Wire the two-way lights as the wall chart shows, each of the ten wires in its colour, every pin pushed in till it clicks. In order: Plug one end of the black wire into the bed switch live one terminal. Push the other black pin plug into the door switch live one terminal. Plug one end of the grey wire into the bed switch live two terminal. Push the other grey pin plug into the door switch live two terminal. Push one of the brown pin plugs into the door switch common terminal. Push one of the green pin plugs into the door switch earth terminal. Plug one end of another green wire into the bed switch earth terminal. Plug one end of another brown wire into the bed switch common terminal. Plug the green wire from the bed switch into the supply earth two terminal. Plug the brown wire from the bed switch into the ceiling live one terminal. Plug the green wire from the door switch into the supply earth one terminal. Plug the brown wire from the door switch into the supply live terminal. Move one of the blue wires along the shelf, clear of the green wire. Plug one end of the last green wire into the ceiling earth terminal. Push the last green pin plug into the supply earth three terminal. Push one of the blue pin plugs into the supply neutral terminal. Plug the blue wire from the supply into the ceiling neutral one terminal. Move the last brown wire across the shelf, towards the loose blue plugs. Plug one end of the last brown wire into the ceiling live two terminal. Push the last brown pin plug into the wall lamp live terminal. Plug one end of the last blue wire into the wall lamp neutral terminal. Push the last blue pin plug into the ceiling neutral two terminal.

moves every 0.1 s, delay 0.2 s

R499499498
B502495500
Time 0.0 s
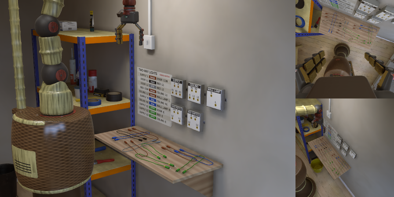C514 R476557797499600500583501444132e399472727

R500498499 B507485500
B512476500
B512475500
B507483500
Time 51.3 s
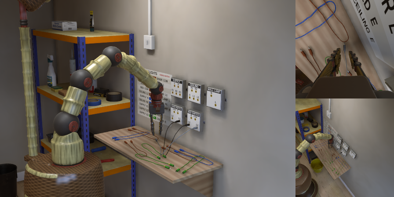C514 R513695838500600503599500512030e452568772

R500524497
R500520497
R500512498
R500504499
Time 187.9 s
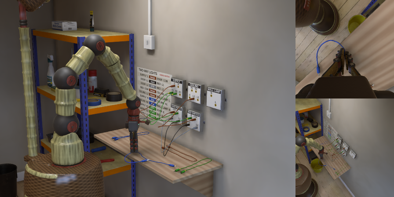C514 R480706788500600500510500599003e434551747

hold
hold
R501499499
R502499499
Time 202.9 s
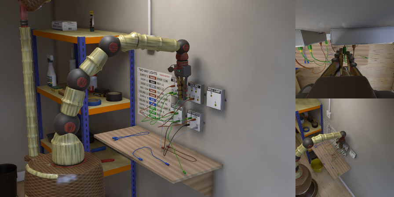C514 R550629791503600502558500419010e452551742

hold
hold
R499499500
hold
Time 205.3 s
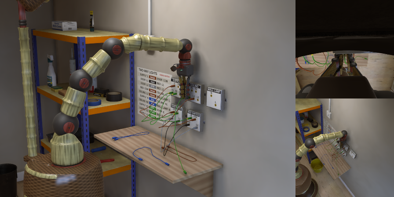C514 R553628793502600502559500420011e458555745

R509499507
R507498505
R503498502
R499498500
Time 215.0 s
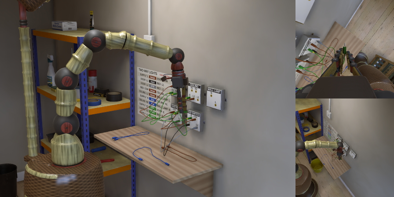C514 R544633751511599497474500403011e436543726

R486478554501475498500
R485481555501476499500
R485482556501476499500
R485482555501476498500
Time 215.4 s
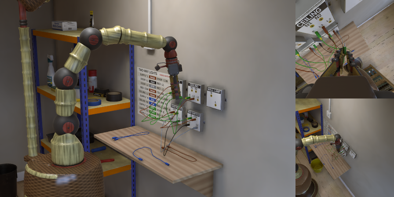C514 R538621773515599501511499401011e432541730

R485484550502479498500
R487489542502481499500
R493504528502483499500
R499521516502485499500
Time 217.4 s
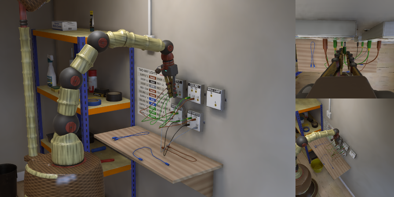C514 R536629808515598512562500422011e439546742

R498498499494501507500
R499499500494501508500
R501499501496501505500
R502498502
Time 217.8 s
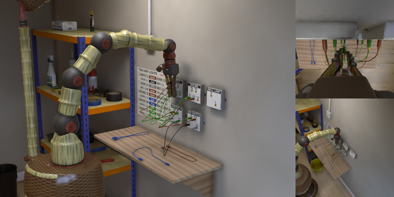C514 R536629808507600506561500421011e443548745

R500497501500500500500
hold
hold
hold
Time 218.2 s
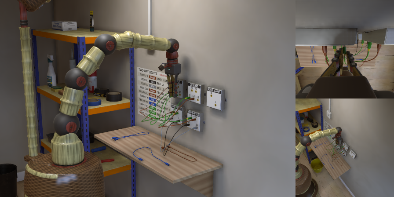C514 R537629809504600503561500420011e447550748

R500499501
R502498502
R502498503500499500500
R502498502
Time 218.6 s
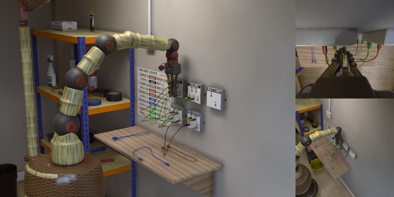C514 R538629809504600503561500420011e447550748

R502498502
R502498502
R502498502
R502497503
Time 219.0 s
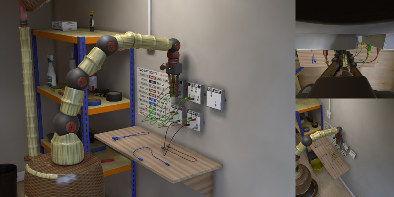C514 R539629810504600503561500421011e449551749

R503497503
R503498503
R503498503
R504498504
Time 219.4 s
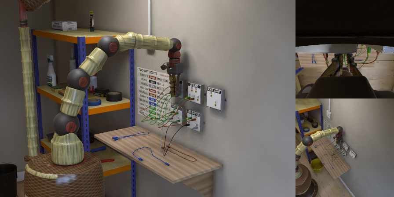C514 R540628811503600503561500421011e450553750

R505498504
R505498505
R505498504
R506498505
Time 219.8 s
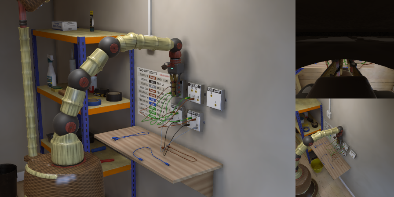C514 R541628812503600502561500421011e452554751

R507498505
R506498505
R502499502
R499499500
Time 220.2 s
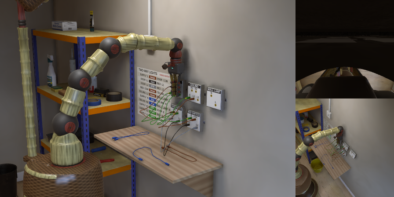C514 R541628812502600502561500421011e454555753

R498499499
hold
hold
R498499500501500500511
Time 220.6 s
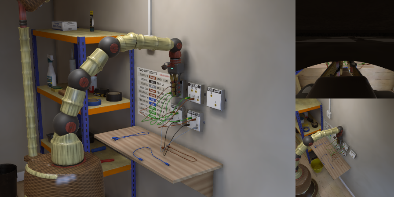C514 R541628812504600503561500421011e452554751

hold
hold
R498499500500500499500
hold
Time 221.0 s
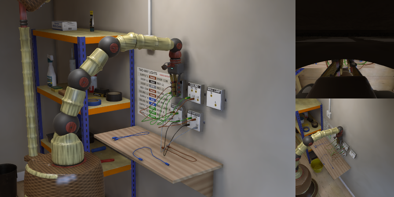C514 R541628812503600503561501421011e451553751

R498498499
hold
hold
R496495497
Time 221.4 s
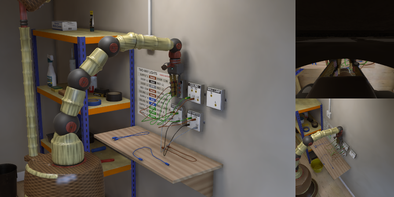C514 R541629812504600503561500421022e451553751

R491491494500499500500
R483484489500494500500
R474478483500486500500
R472473482500480500500
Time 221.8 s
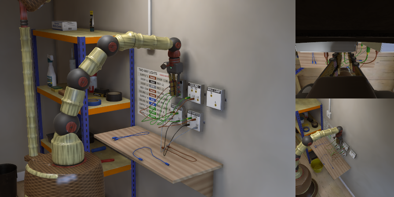C514 R539627810504600503562500422022e449552749

R477469485499476500500
R480472494499474500509
R478479506499474501500
R470488516499473501500
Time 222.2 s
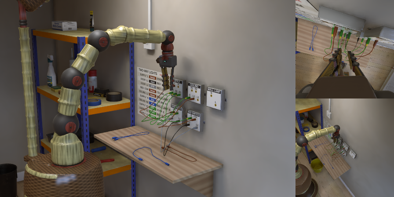C514 R529615804504600505583500444022e440545743

R460492523499470500500
R453497525499468500500
R451503525499466500500
R455513524500465501500
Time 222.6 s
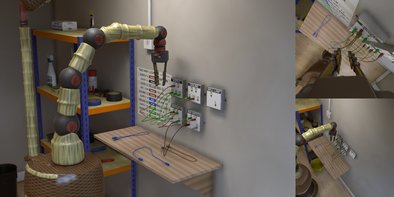C514 R516611811501600504599500483028e433543742

R460523522500465501500
R464531520500465501500
R467537518500466501500
R468540517500466500500
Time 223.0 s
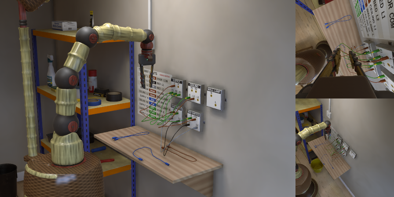C514 R497618821499600504594500534031e426541742

R469541516500467500500
R469540516500467500500
R470540516500467500500
R470541516501466500500
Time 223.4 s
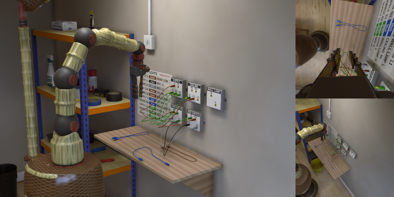C514 R483636829498600502566500575031e423542745

R470541516501466501500
R469541516500467500500
R469540516500467500500
R470540516501467500500
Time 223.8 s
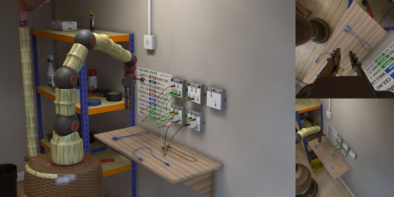C514 R470654836497600500522500598031e422545751

R470540516501467500500
R472541515501467500500
R475541513501467500500
R482541510500469500500
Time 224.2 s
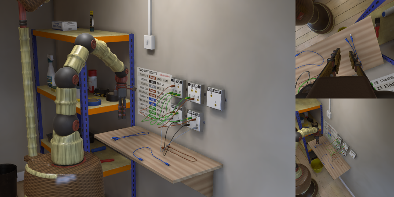C514 R457672844497600499473501596031e421550760

R489539505500472500500
R495532502501478500500
R498522499501485500500
R500511499501492500500
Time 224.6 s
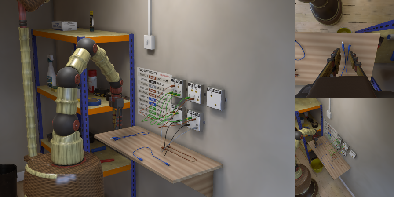C514 R450690848498600497434501576031e421557770

hold
hold
hold
hold
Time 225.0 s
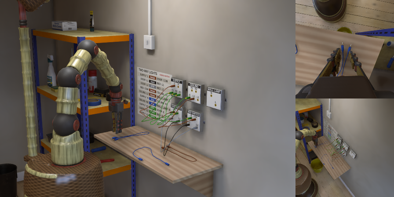C514 R450695848499600498427500568031e421560772

hold
R502498497
hold
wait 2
R501506498500499500487
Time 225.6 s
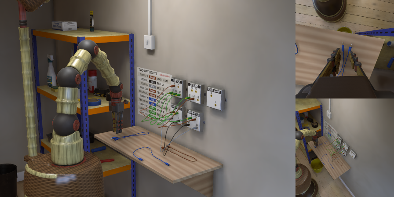C514 R450695848498600498427500568031e422559772

R503514497
R504523497
R505525498
R503520498
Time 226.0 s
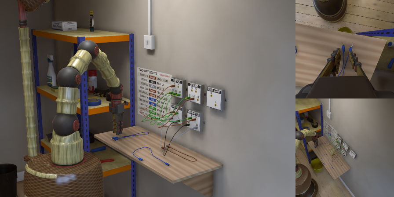C514 R451698847498600498426500568031e422561774

R501511498501500500500
R500505498
hold
hold
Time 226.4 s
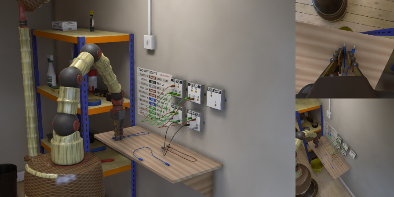C514 R452707847498600498427500568018e425565777

R500501498500500501491
R500501498500500501491
R500501498500500501483
hold
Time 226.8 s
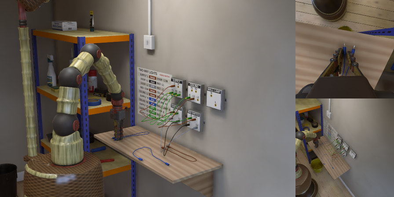C514 R452707847498600499427500568018e425565777

hold
hold
hold
hold
